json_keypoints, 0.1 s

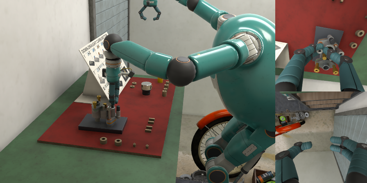R 540 -526 297, 1 0 -100, 100 1 1, 42, tips 0 -30 129, 12 29 130, -12 29 130. L 550 344 115, 1 -1 -100, -14 99 -1, 2, tips 0 12 145, 12 -1 144, -12 -13 147. Base. Camera 261 1387 610, 16 -91 -39, -98 -19 2
{"right": {"points": [539.4, -525.7, 417.2, 509.0, -526.2, 297.0, 571.4, -525.7, 297.4], "thumb": [0.0, -30.4, 129.0], "index": [11.5, 29.0, 130.3], "middle": [-11.5, 29.4, 130.4]}, "left": {"points": [548.2, 344.4, 234.8, 548.2, 354.7, 114.7, 551.2, 332.9, 114.9], "thumb": [0.0, 12.1, 144.9], "index": [11.5, -1.4, 143.6], "middle": [-11.5, -12.6, 147.5]}, "base": [0.0, 0.0, 0.000]}

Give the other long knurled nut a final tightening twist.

{"right": {"points": [539.0, -525.7, 417.4, 508.9, -526.3, 297.2, 570.9, -525.7, 297.6], "thumb": [0.0, -30.0, 129.0], "index": [11.5, 28.9, 130.4], "middle": [-11.5, 29.1, 130.3]}, "left": {"points": [547.2, 344.3, 235.8, 545.7, 360.7, 115.7, 551.6, 326.7, 115.9], "thumb": [0.0, 20.1, 144.9], "index": [11.5, -15.4, 144.6], "middle": [-11.5, -19.6, 146.4]}, "base": [0.0, 0.1, 0.000]}
